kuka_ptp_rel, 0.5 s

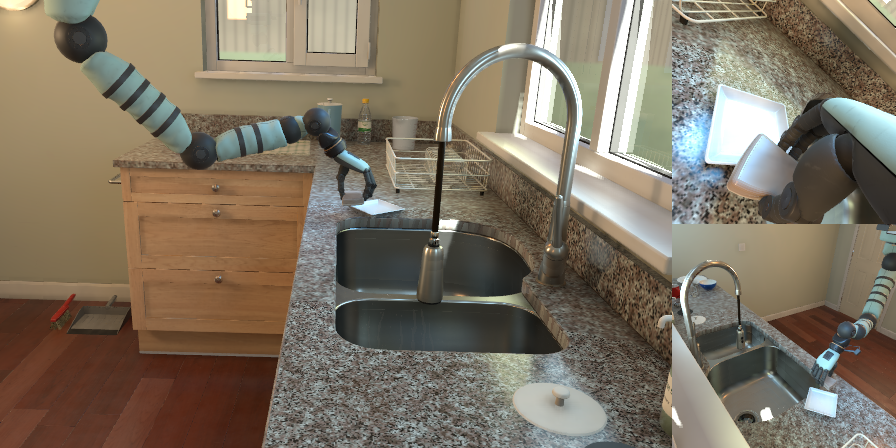R joints -18 38 73 26 -72 -15, 664 172 976, 0 0 -100, 99 10 0, 46, tips 15 14 125, 23 75 125, 5 75 126, -13 70 122, -33 69 110. Torso joints 416. Base. Camera 582 -1458 1394, 2 95 -30, 100 -1 3

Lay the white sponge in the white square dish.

GRIP(30.9)
SET_base({forward 2.2, left 54.9, turn_left 0.10})
